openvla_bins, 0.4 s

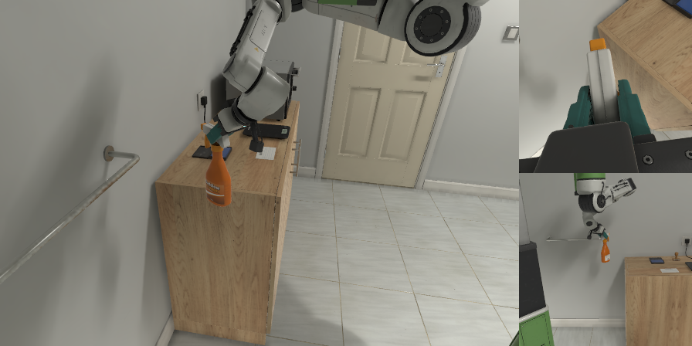R -110 -98 850, -57 33 75, 68 -33 66, 28. Camera 584, 4 -88 -47

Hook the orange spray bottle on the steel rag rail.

90 158 67 130 95 111 1
